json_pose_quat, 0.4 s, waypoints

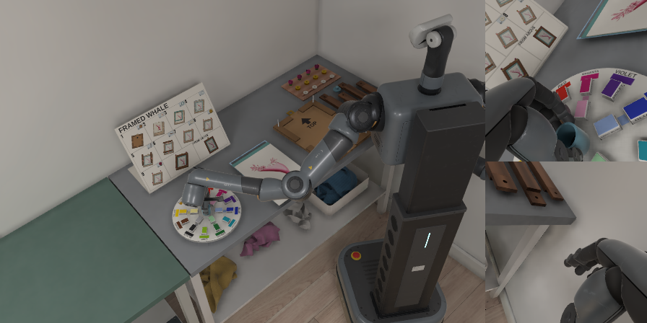R 292 -171 819, 1 1 -100, 92 -39 1, 96, tips 17 -13 122, 29 106 123, 6 107 125, -18 107 121. L 102 761 847, -1 0 -100, -100 2 1, 28, tips 16 -24 123, 25 -69 125, 6 -69 125, -14 -42 57. Base. Camera -1047 619 2252, 69 -1 -72, -12 -99 -10
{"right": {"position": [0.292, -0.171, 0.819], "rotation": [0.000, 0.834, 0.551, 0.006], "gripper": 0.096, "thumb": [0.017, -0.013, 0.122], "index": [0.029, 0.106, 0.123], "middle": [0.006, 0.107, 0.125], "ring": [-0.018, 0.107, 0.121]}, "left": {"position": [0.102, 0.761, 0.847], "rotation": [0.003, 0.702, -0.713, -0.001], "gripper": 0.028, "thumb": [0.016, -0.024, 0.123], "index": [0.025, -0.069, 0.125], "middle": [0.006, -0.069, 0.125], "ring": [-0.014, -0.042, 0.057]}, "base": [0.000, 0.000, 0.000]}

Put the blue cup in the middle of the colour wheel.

{"left": {"position": [0.102, 0.762, 0.845], "gripper": 0.034, "thumb": [0.016, -0.021, 0.124], "index": [0.026, -0.072, 0.125], "middle": [0.006, -0.072, 0.125], "ring": [-0.013, -0.042, 0.057]}}
